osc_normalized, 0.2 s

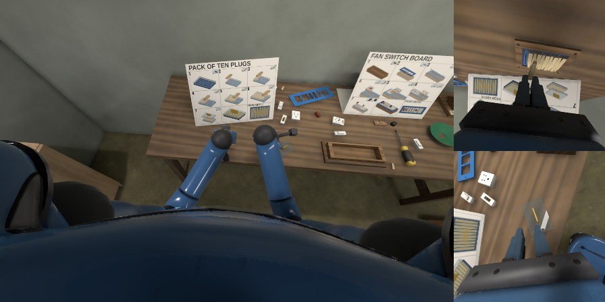R 493 -178 88, 36 -40 -84, -87 -47 -15, 22. L 528 53 74, 60 -1 -80, 2 100 0, 8. Base. Camera 92 6 789, 44 5 -90, 11 -99 0

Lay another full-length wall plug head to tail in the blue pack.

[-0.020, -0.104, -0.025, -0.124, 0.092, 0.176, 0.53, 0.012, -0.055, -0.040, 0.006, 0.000, 0.036, 0.85, 0.000, 0.000, 0.000]
